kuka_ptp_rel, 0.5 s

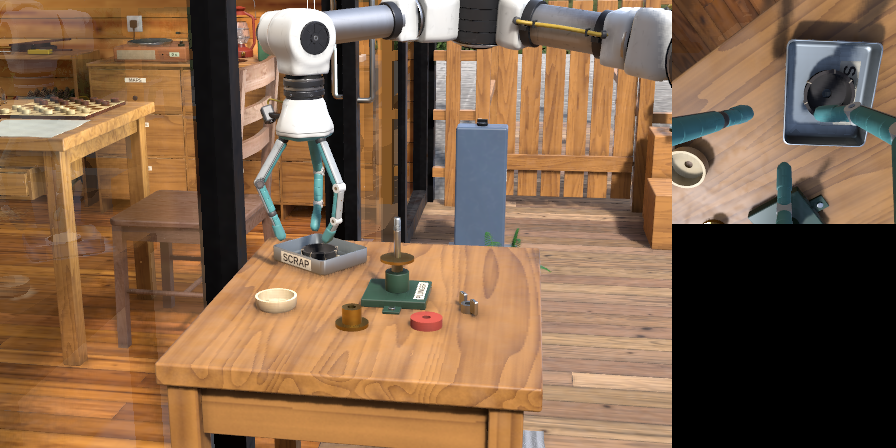R joints 105 30 -99 77 -82 87 16, 627 -86 887, 0 0 -100, -87 -50 0, 66, tips 0 -40 200, 34 20 199, -34 20 199. Torso joints 260. Camera 224 1270 1296, 25 -93 -27, -97 -25 -2

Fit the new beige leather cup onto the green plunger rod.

PTP_REL {A1 -1.56, A2 -13.35, A3 0.59, A4 -8.77, A5 0.18, A6 -0.34, A7 1.43}
GRIP(66.2)
